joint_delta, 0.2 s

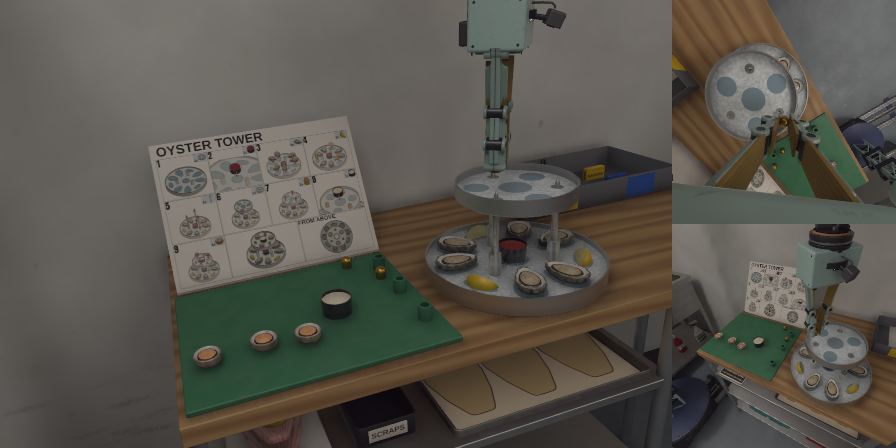R joints -22 50 75 0 57 64, 891 351 249, -3 -1 -100, -66 -75 2, 18. Torso joints 222. Base. Camera 400 -397 505, 25 89 -38, 95 -31 -9

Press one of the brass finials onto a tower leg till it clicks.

R512553385495549421482 B500500500
